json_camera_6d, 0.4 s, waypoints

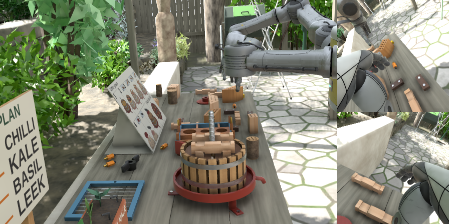R 289 -194 2212, -20 93 31, 9 -29 95, 104, tips 7 -24 126, 25 129 124, 6 129 125, -12 129 121. L 310 -112 1806, 7 96 28, -12 29 -95, 104, tips 7 25 126, 25 -128 125, 7 -129 125, -11 -129 121. Base. Camera 602, -7 -95 -29
{"right": {"position": [0.289, -0.194, 2.212], "rotation": [-0.976, -0.216, 0.031, 0.095, -0.293, 0.952], "gripper": 0.104, "thumb": [0.007, -0.024, 0.126], "index": [0.025, 0.129, 0.124], "middle": [0.006, 0.129, 0.125], "ring": [-0.012, 0.129, 0.121]}, "left": {"position": [0.310, -0.112, 1.806], "rotation": [0.991, -0.031, -0.133, -0.118, 0.289, -0.950], "gripper": 0.104, "thumb": [0.007, 0.025, 0.126], "index": [0.025, -0.128, 0.125], "middle": [0.007, -0.129, 0.125], "ring": [-0.011, -0.129, 0.121]}, "base": [0.000, 0.000, 0.000]}

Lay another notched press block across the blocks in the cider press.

{"right": {"position": [0.289, -0.196, 2.222], "rotation": [-0.974, -0.223, 0.040, 0.107, -0.300, 0.948], "gripper": 0.104, "thumb": [0.007, -0.027, 0.125], "index": [0.025, 0.129, 0.124], "middle": [0.007, 0.129, 0.124], "ring": [-0.011, 0.130, 0.121]}, "left": {"position": [0.313, -0.067, 1.819], "rotation": [0.991, -0.031, -0.128, -0.114, 0.298, -0.948], "gripper": 0.104, "thumb": [0.007, 0.026, 0.125], "index": [0.025, -0.129, 0.124], "middle": [0.007, -0.129, 0.125], "ring": [-0.011, -0.130, 0.121]}, "base": [0.000, 0.000, 0.000]}
